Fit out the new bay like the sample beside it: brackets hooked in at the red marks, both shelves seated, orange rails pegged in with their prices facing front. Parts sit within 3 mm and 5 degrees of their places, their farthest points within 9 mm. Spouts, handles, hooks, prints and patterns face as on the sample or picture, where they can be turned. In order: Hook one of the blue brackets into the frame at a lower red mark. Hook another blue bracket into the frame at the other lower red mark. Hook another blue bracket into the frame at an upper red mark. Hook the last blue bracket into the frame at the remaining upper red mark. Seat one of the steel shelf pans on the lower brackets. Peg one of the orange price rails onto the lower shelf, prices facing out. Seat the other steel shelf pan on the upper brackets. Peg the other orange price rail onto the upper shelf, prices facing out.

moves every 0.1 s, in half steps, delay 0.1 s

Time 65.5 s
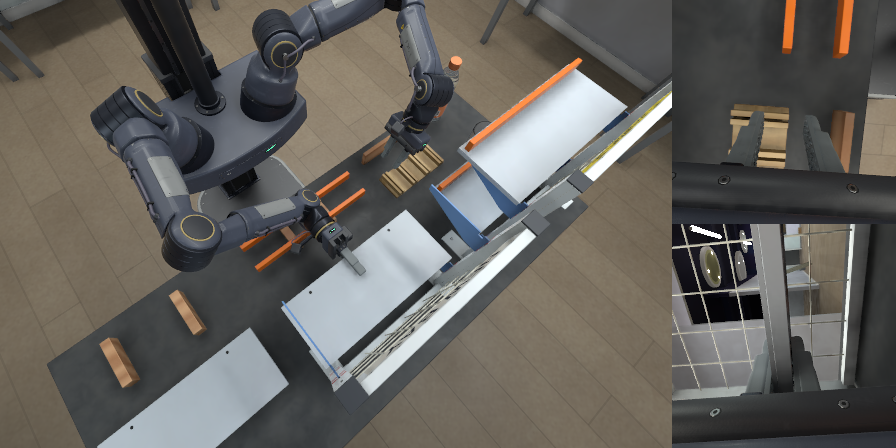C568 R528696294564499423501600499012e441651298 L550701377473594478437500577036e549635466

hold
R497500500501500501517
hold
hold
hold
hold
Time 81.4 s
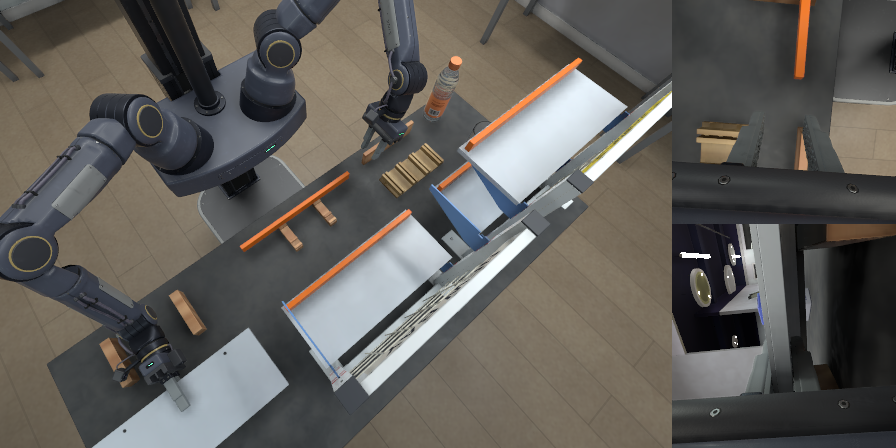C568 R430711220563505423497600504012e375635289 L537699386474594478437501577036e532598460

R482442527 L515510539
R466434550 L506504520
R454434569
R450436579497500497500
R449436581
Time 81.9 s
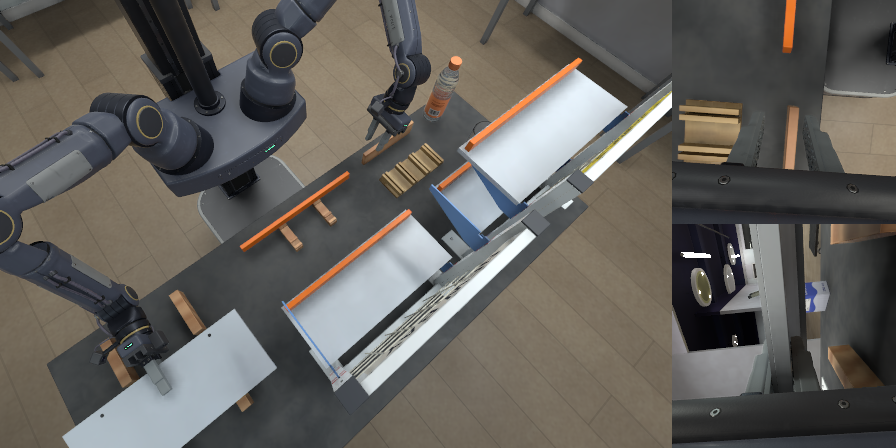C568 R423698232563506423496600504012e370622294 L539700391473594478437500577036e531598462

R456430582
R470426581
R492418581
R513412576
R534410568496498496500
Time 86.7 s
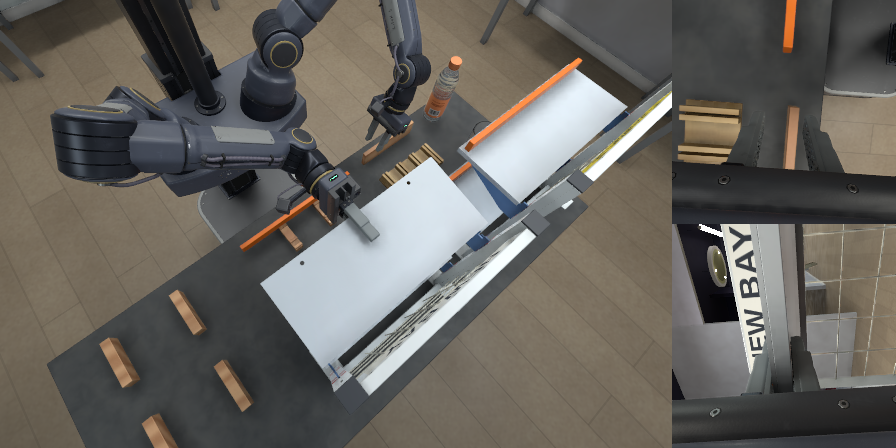C568 R528637294563500423500600500012e428597314 L539701391473594478437500577036e531598462

R505510489
R501516496
R497520500
R496518502
R494520503
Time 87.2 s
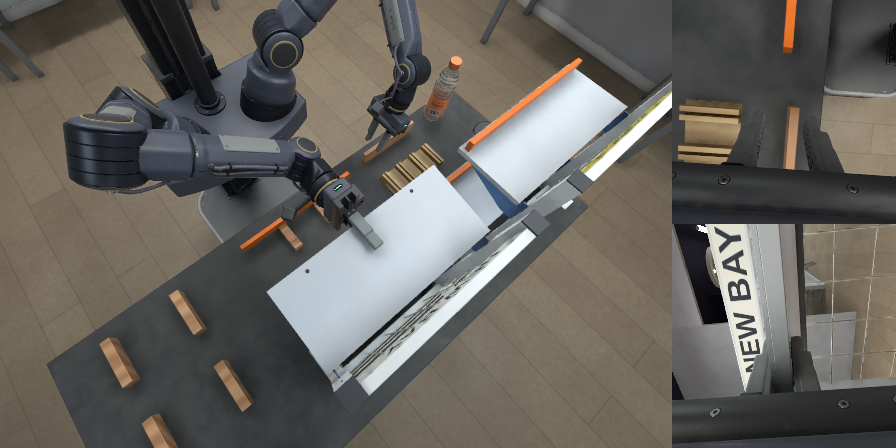C568 R529642293563500423500600500013e430600313 L539701391473594478437500577036e531598462

R494518503
R496522502
R496522502
R496520502
R497514500
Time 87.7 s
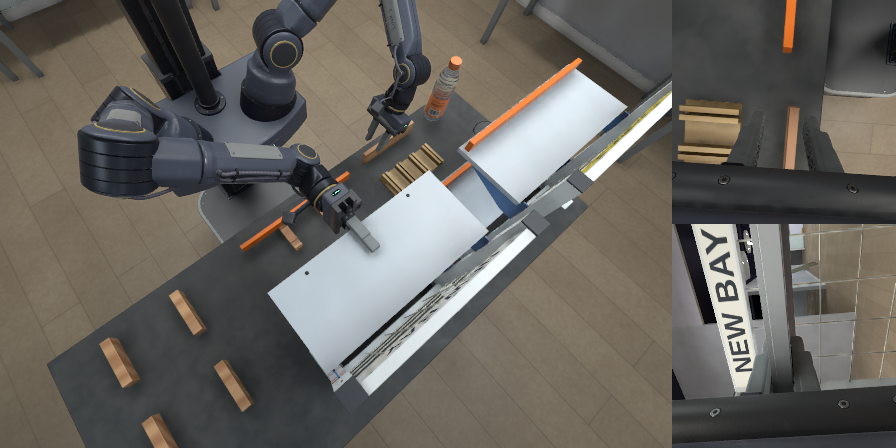C568 R529647293564499423501600499013e432602312 L539701391473594478437500577036e531598462

R497508500
hold
R497500500504500501500
hold
hold
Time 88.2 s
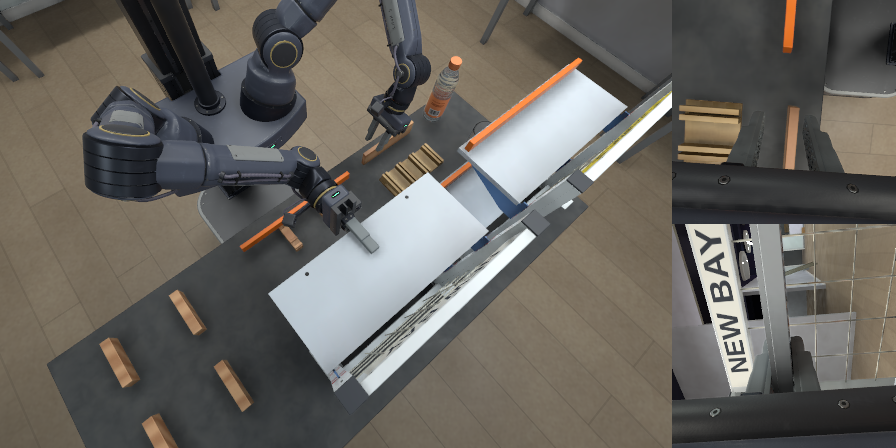C568 R529648293564499423501600499012e433603312 L539701391473594478437500577036e531598462

R497500500500500500517
hold
hold
hold
hold
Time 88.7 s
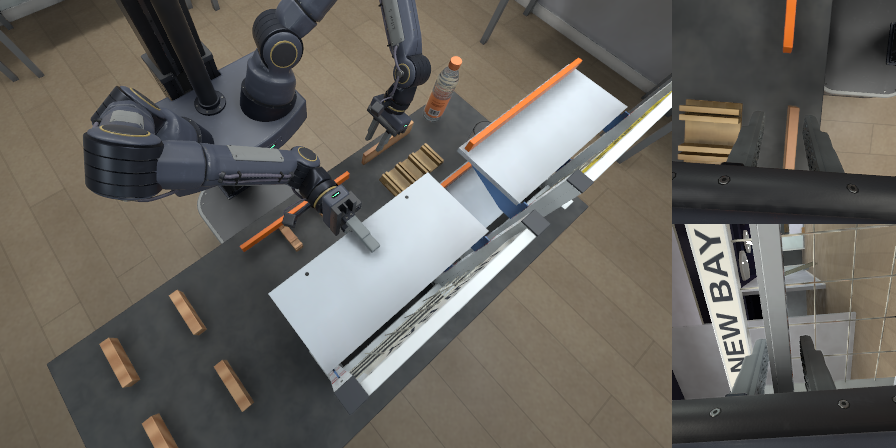C568 R529648293564499423501600499029e433604312 L539701391473594478437500577036e531598462

hold
R496498502
R489498509
R481498520
R466496539
R452496557
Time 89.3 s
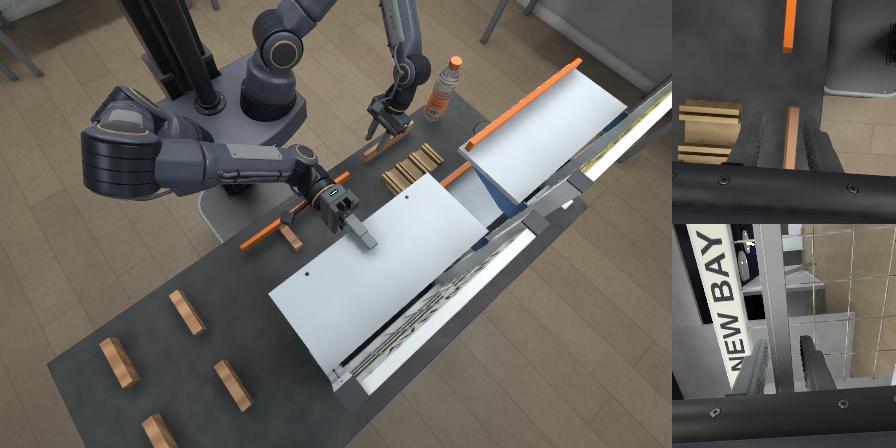C568 R527648295564499423500600499029e433603312 L539701391473594478437500577036e531598462

R441494568
R434496570
R421498546503500503500
R407502517506500503500e447476494 L496498499
R395504483507502504500e420472485 L488498492
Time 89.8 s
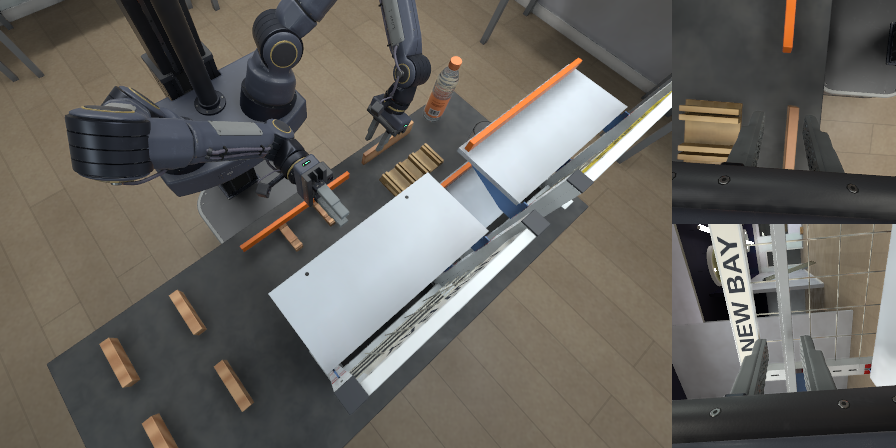C568 R513648310564500423500600500029e430597316 L539701391473594478437500577036e531598462

R396506462506502505500 L475500482
R395508451507500507500 L457502467
R394508449509500505500 L438502452
R393508451509500505500 L422502437
R398508453507500507500 L415502433
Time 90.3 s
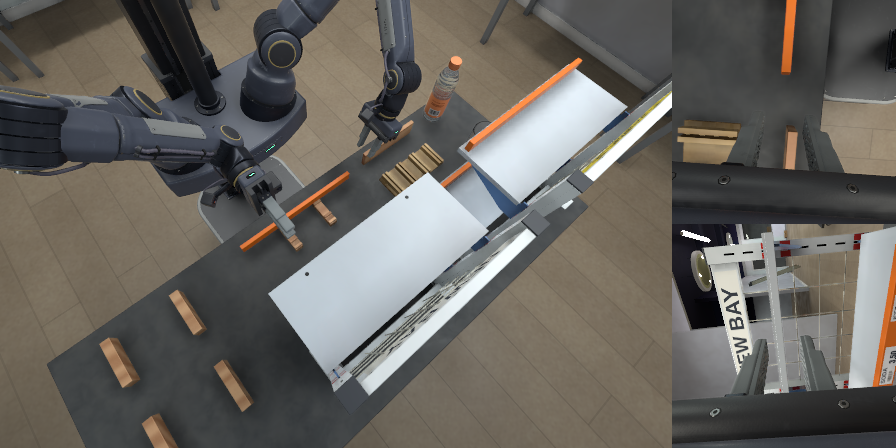C568 R486649301564508423495600507029e405588315 L531701384473594478437500577036e532598458

R397508452507500507500 L410502429
R398506453507502507500 L410502429
R394508452509502505500 L407502426
R395508453509500505500 L409504428
R397508455507500507500 L412506430e493496394
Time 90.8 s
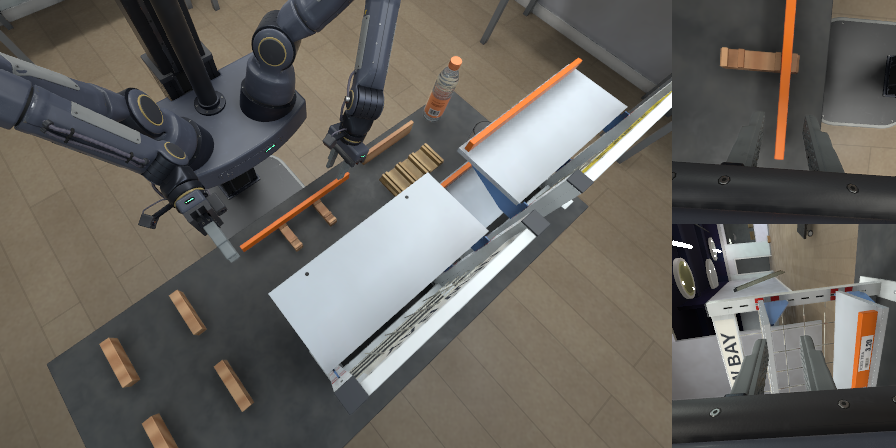C568 R460652289563517424490599513029e378578333 L508702366473594479437500577036e537598438

R398508456507500507500 L413512429
R398508453507500507500 L420518436
R397508452509500508500 L429524444
R397506455509500508500 L451520462
R400506458507500507500 L471514478
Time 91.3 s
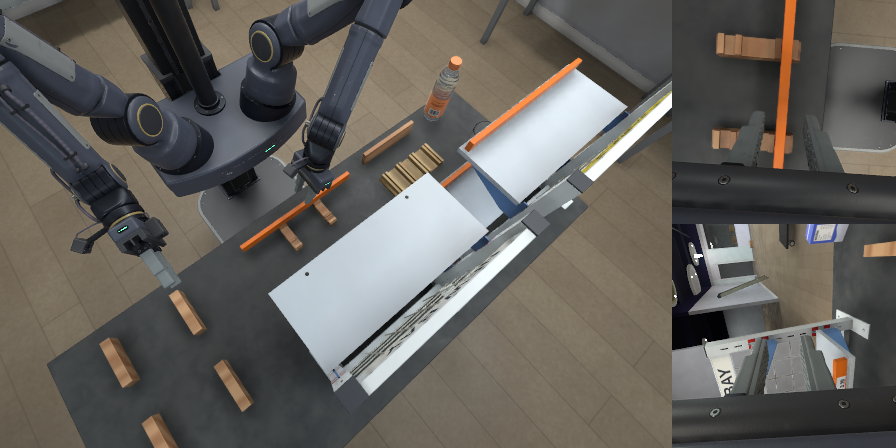C568 R433654276561526425484597520029e373572353 L488706349473594479437500577036e534599411

R407506462506500505500 L487506490
R423506468506498505500
R443504476504498504500
R464502485503500503500
R484500493
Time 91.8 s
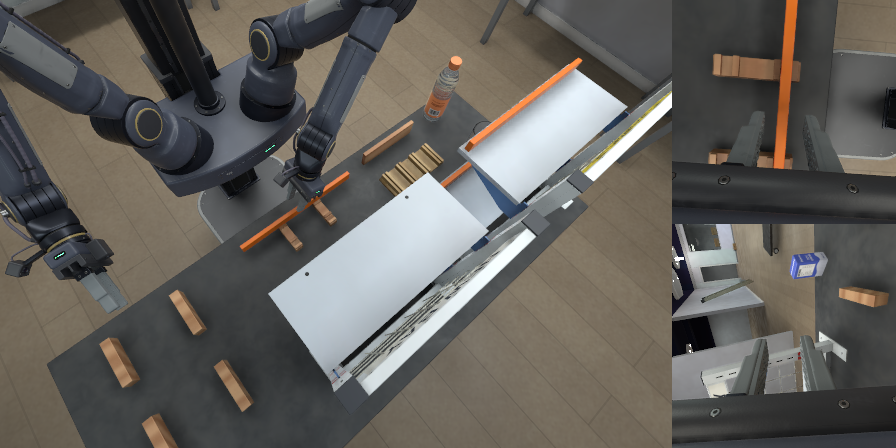C568 R412656267560533427479594525029e374572354 L484708346473594478437500577036e532600405

R497498500500500500500
hold
R500498503
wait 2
R502498504 L500500503
R503498506
hold
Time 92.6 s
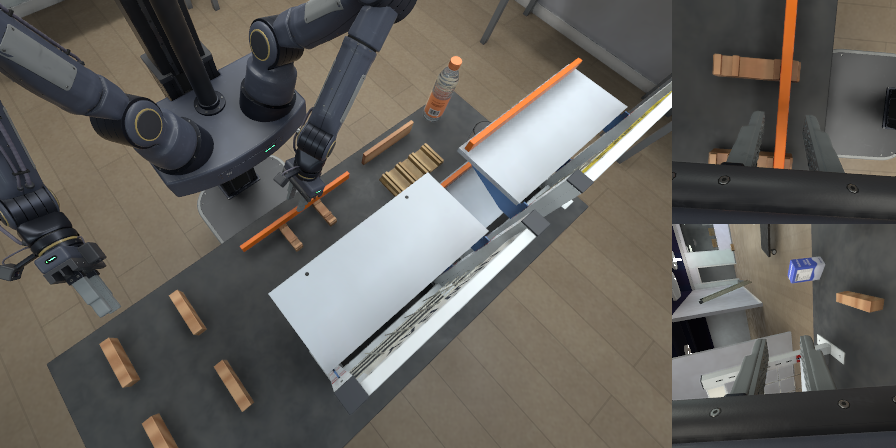C568 R410656266560534427479594526029e374572354 L484708346473594478437500577036e532600405

L501498501
hold
hold
L500506503
L500516503
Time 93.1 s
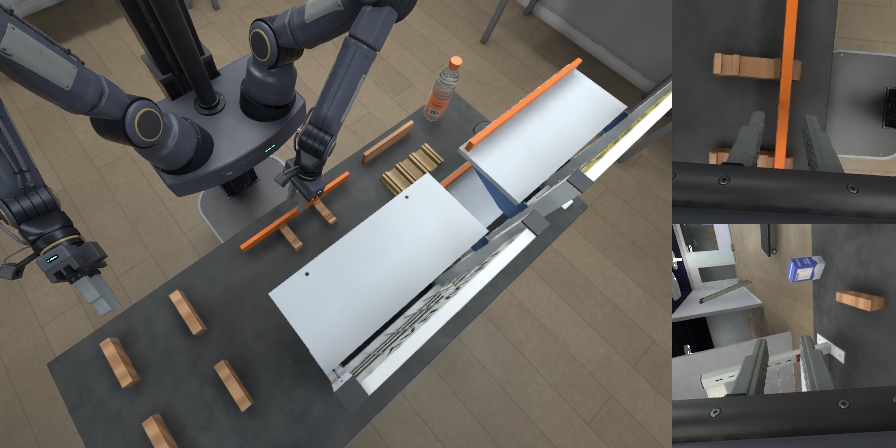C568 R410656266560534427479594526029e374572354 L484708346473594478437500577036e532600406

L500530503
L500538503
L500542503
L500540503
L501532501
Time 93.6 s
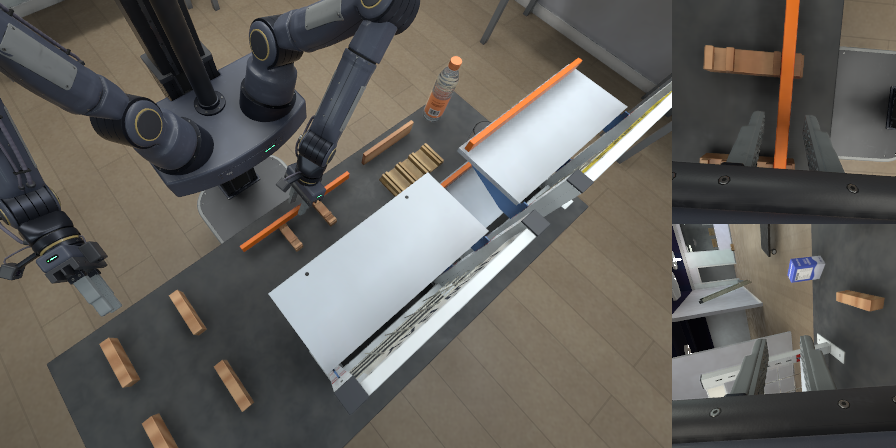C568 R410656266560534427479594526029e374572354 L484716346473594478437500577036e532603400

L501522501
L500510503
L499502501
hold
L499498501500500500464
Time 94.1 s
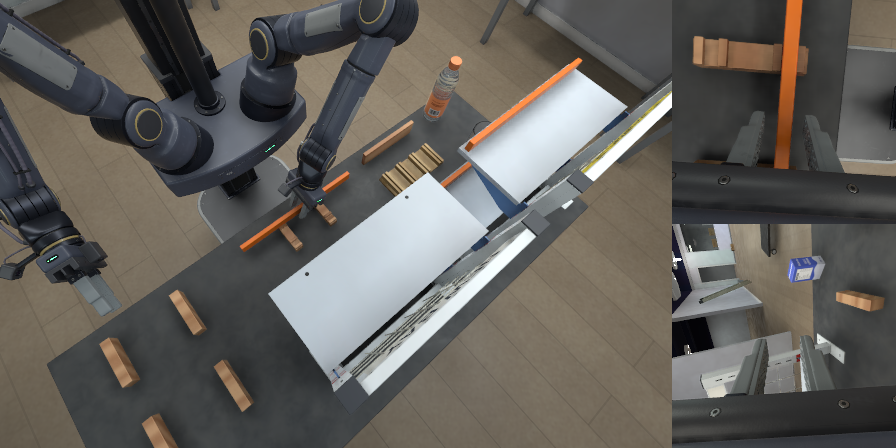C568 R410656266560534427479594526029e374572354 L484721346473594478437500577036e532605396

hold
hold
hold
hold
hold
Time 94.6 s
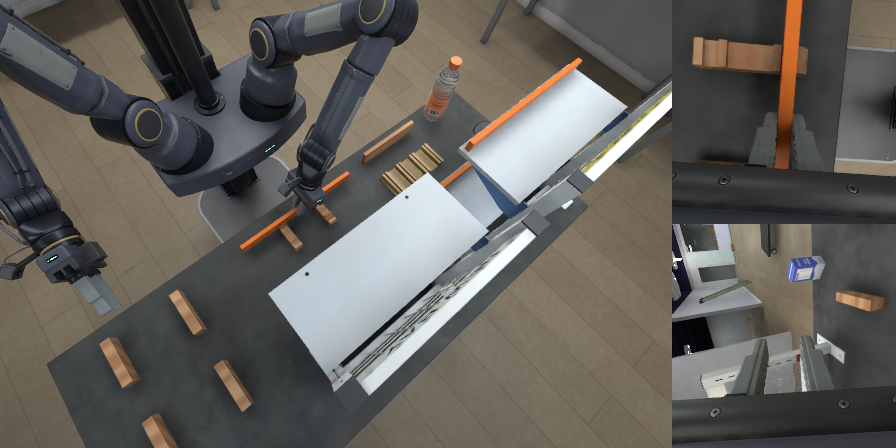C568 R410656266560534427479594526029e374572354 L484721346473594478437500577012e532605396

hold
L501488501
L501474501
L500448500
L501426499
L510408490
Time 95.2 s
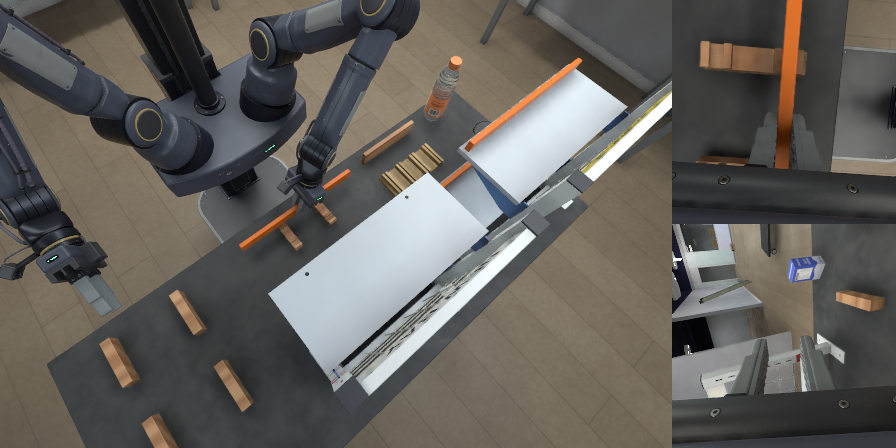C568 R410656266560534427479594526029e374572354 L484716346473594478437500577012e533603400

L519402480
L527400468500500500500e497474547
L533404459
L536402457
L537402455
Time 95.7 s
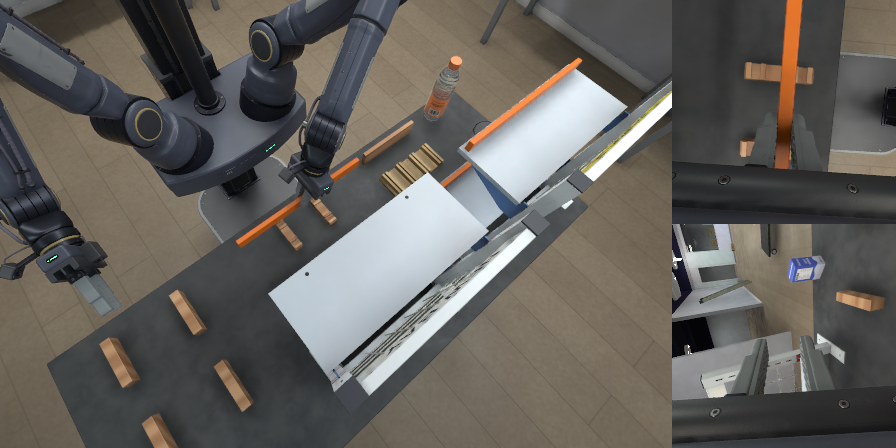C568 R410656266560534427479594526029e374572353 L490692339474594479437500577012e533596413

L537400455499500499500
L536404457
L536404457
L536402457
L536402457
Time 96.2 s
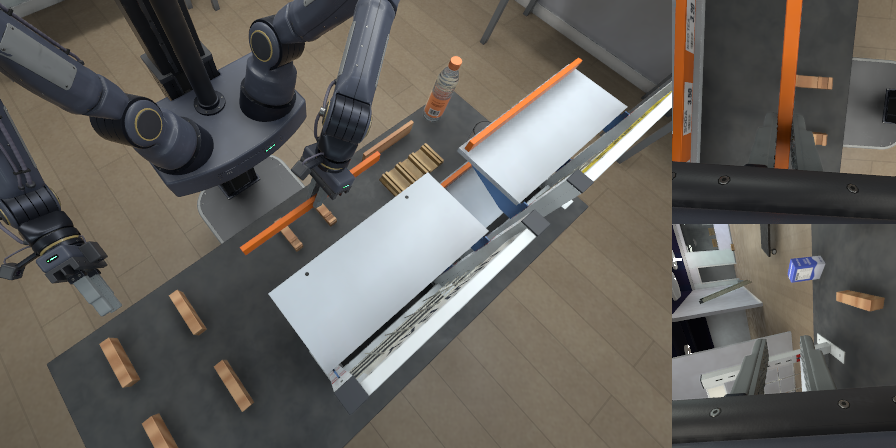C568 R410656266560534427479594526029e374572353 L500664327474594478437500578012e531594414

L536404459
L537404458
L537406455497498500500
L540428449
L547450445499500499500
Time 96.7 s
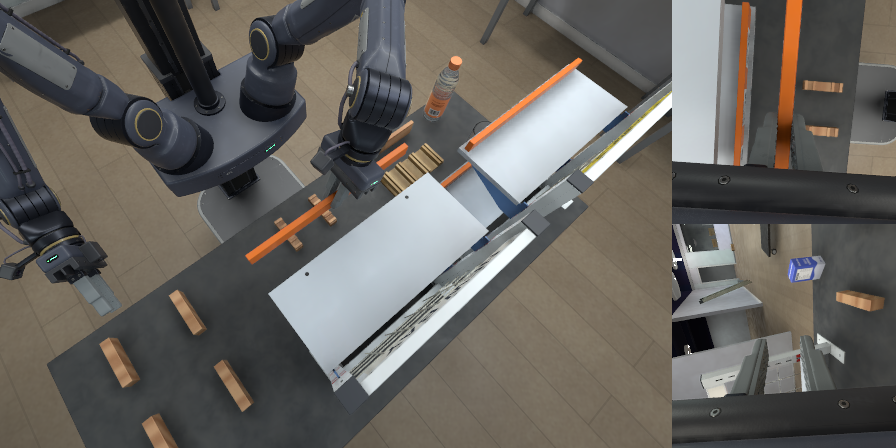C568 R410656266560534427479594526029e374572353 L509642316474594478437501577012e528595407

L548476443
L543496452
L530510465
R500498503 L521514478
hold
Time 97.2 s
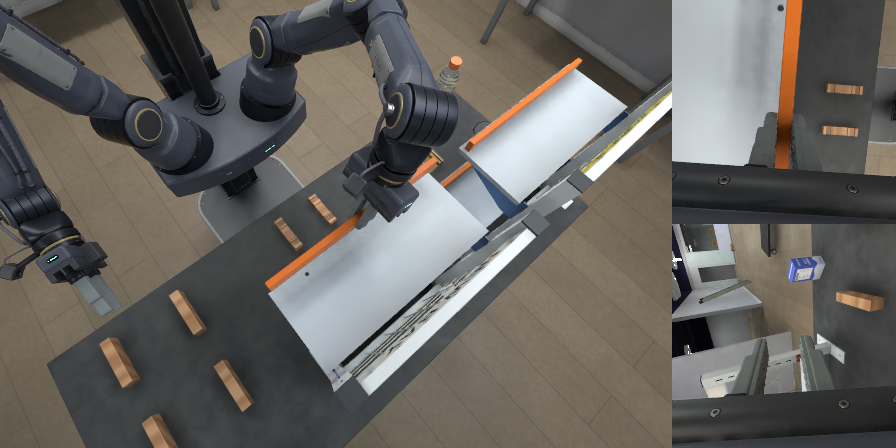C568 R410656266560534427479594526029e374572354 L520637303474594478437501577012e525603390

L504500498
L500498503
hold
hold
L500504503
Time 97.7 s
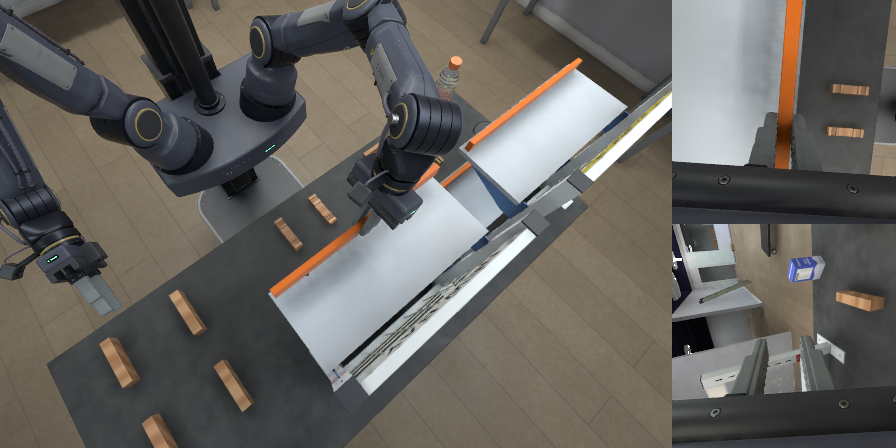C568 R410656266560534427479594526029e374572353 L521638302475594478437501577012e526603390

L500510503499500501500
L502514504
L502512504
L503508500
L503506497
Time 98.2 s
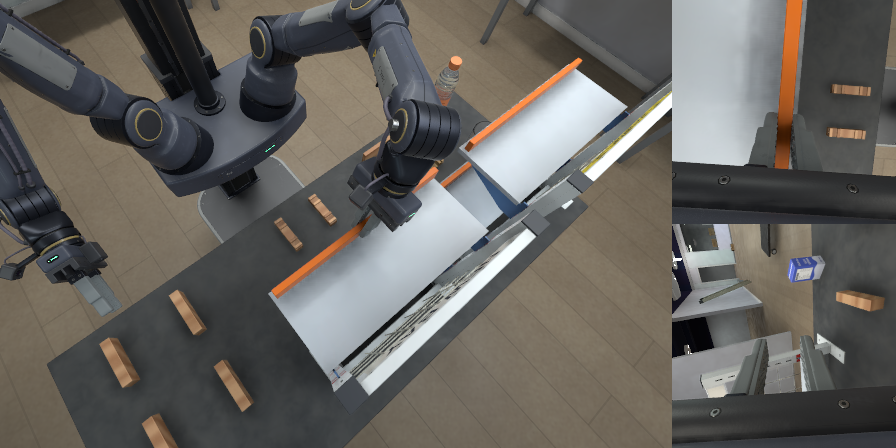C568 R410656266560534427479594526029e374572353 L521641302474594477437501577012e527604391

L504502496
L504502496
hold
L503502500
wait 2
L503510500
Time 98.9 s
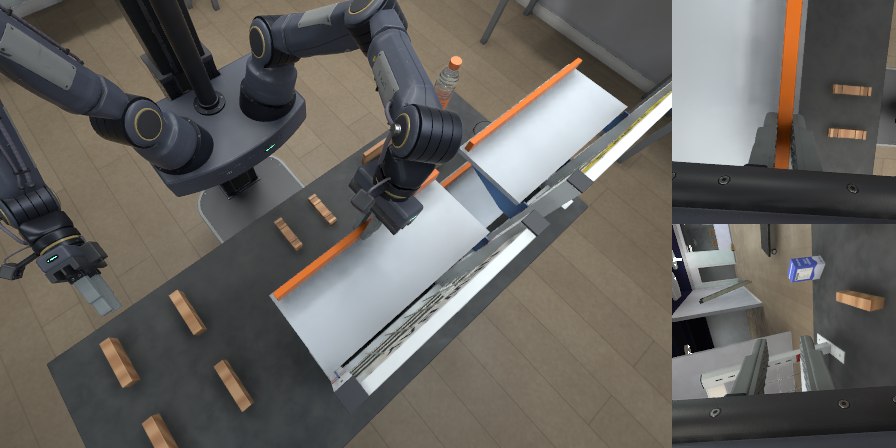C568 R410656266560534427479594526029e374572353 L522642301474594478437501577012e527605389

L503518500
L503524500
L503526500
L503526500
L503530500
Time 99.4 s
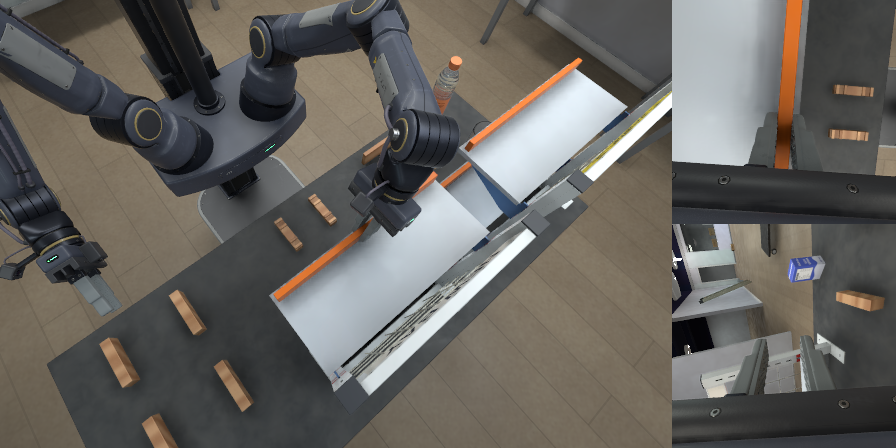C568 R410656266560534427479594526029e374572353 L522644301474594477437501577012e528605390

hold
hold
hold
L501520501
L500510503
L500504503
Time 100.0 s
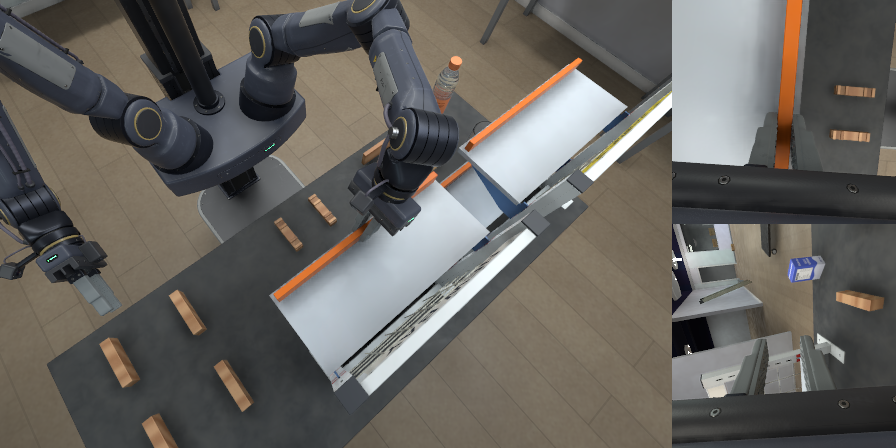C568 R410656266560534427479594526029e374572353 L522644301474594476437502577012e528605391

L499500504
L497500509
L496500510
L496500510
hold
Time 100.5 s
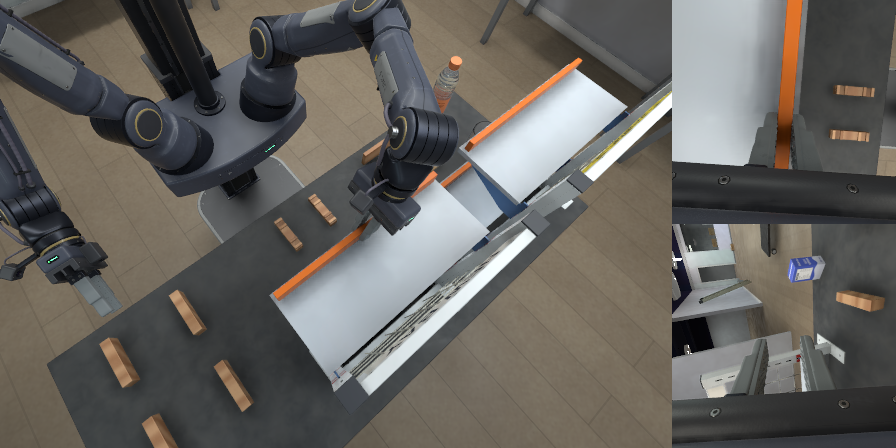C568 R410656266560534427479594526029e374572353 L521644302474594476436502577012e528604392

hold
hold
L499500504501500499520
hold
hold
hold
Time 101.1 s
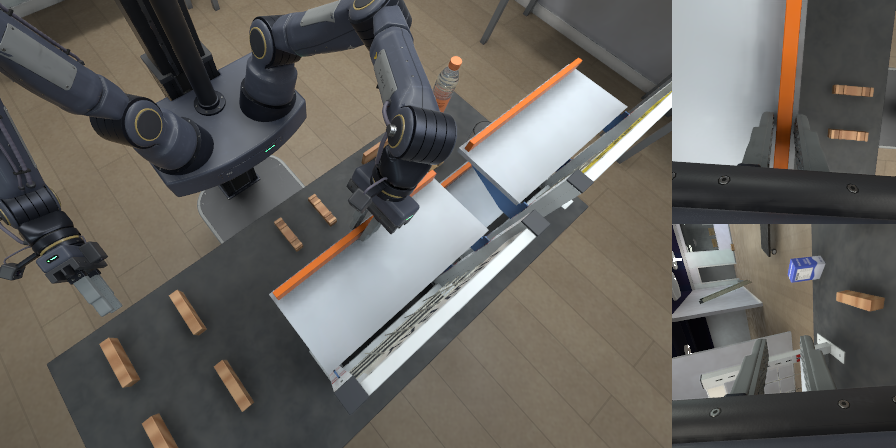C568 R410656266560534427479594526029e374572353 L521644302474594477436502577026e528604392

hold
hold
L499492501
L497482503
L497462506
L496438510e477480495
